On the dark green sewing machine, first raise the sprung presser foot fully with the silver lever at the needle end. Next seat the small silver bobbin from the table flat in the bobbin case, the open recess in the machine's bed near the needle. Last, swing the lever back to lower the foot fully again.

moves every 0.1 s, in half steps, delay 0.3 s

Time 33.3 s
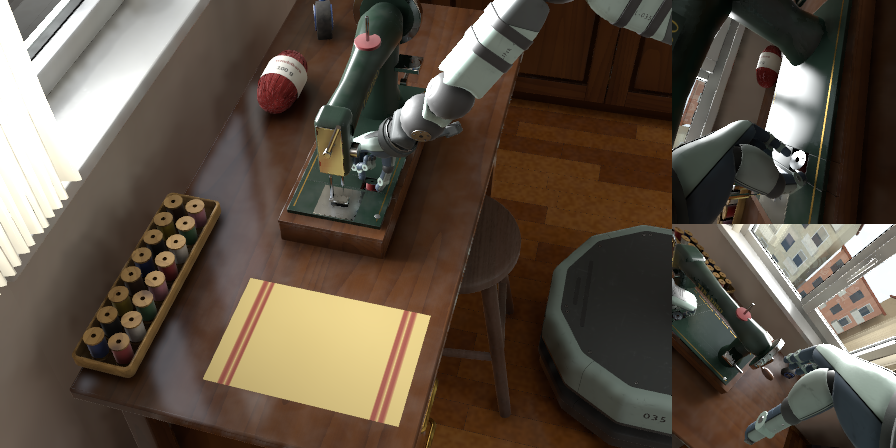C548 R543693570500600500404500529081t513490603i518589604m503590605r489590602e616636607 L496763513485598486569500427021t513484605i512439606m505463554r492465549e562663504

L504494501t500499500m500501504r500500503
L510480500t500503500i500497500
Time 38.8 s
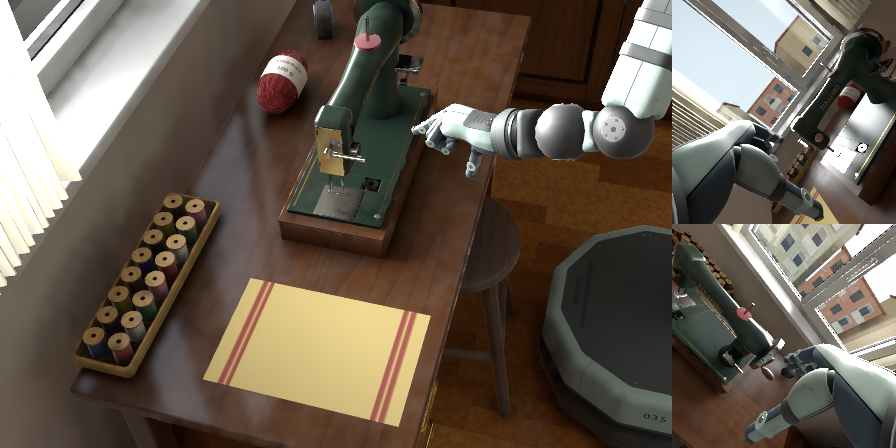C548 R543693570500600500404500529081t513490603i518589604m503590605r489590602e616636607 L523713475460588524575547454059t512511603i513415605m505464562r492466556e594638474

hold
hold
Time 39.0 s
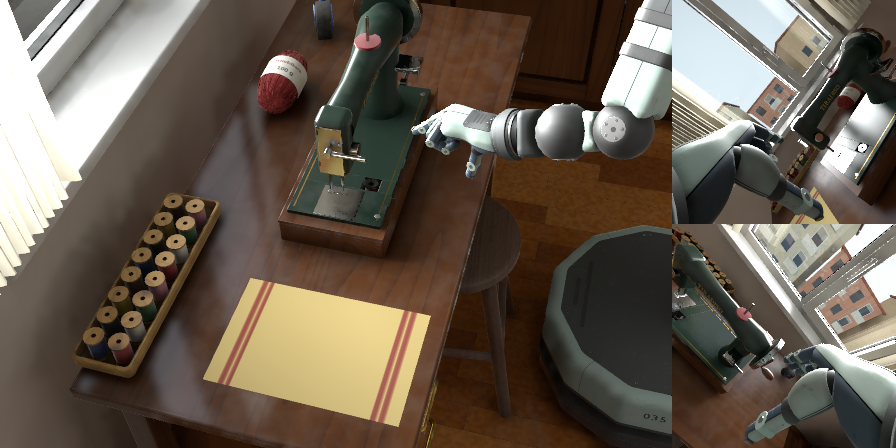C548 R543693570500600500404500529081t513490603i518589604m503590605r489590602e616636607 L523713475460588524575547454059t512511603i513415605m505464562r492466556e594638474

hold
hold
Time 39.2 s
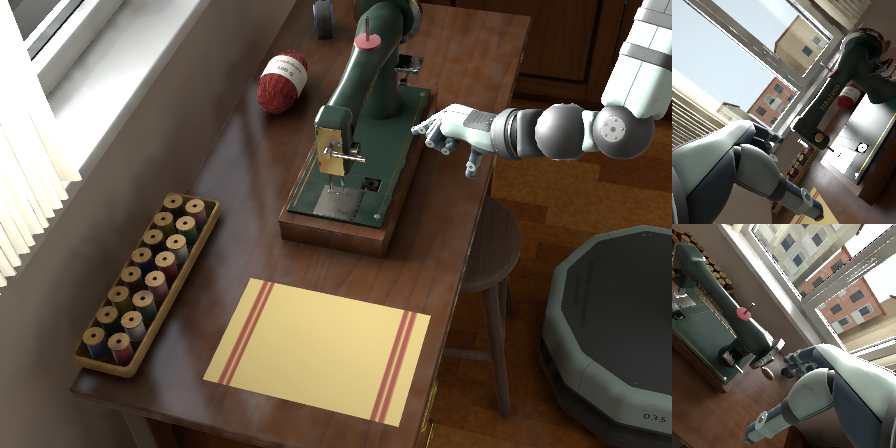C548 R543693570500600500404500529081t513490603i518589604m503590605r489590602e616636607 L523713475460588524575547454059t512511603i513415605m505464562r492466556e594638474

done
